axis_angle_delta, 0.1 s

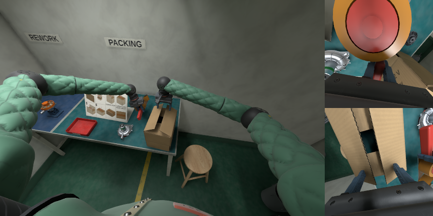R 737 47 259, 0 -1 -100, 17 99 0, 80. L 794 237 143, -14 -33 -93, 12 -94 32, 22. Base. Head 5 46. Camera 148 11 876, 69 6 -72, 8 -100 0

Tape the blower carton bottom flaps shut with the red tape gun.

right position: 0.0 -0.1 -2.4; gripper: 8.0
left position: -4.8 0.5 3.2; rotation: -0.77 0.42 0.48 8.3; gripper: 0.0
base: 0.0 0.0 0.0
